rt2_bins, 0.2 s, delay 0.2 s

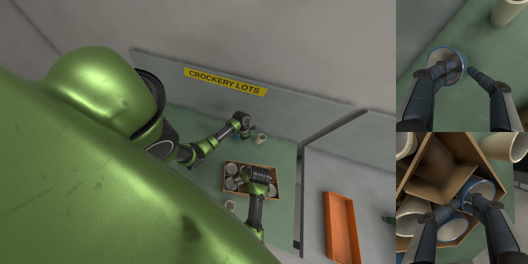R 326 -21 93, -37 20 -91, -91 9 40, 0, tips 0 -9 144, 12 8 146, -12 9 147. L 590 141 90, 36 12 -93, -35 -90 -25, 19, tips 0 19 146, 12 -17 147, -12 -17 147. Base. Camera 78 47 921, 33 34 -88, 72 -70 0

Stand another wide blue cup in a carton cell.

0 128 128 127 128 128 128 253 128 119 131 128 136 131 128 138 132 128 128 128 128 128 128 241 128 127 128 128 128 128 128 129 128 128 128 128
